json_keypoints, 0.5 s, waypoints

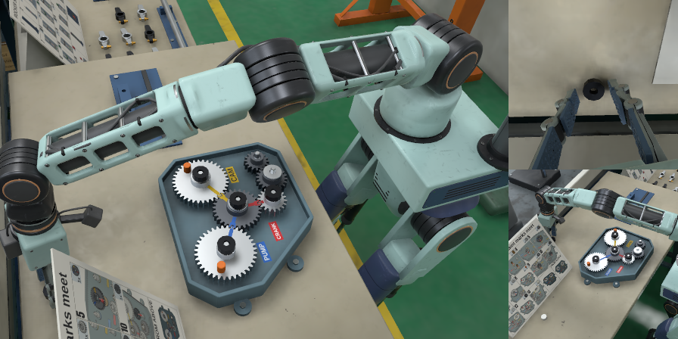R 743 64 30, 11 2 -99, -25 97 -1, 48. Base. Camera 605 551 828, -27 -60 -75, -94 34 7
{"arm": {"points": [730.1, 61.0, 149.5, 751.6, 30.6, 30.4, 734.7, 96.8, 30.1]}, "base": [0.0, 0.0, 0.000]}

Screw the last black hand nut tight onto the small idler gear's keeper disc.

{"arm": {"points": [729.8, 60.4, 142.8, 747.7, 44.7, 23.7, 738.3, 81.8, 23.5]}}
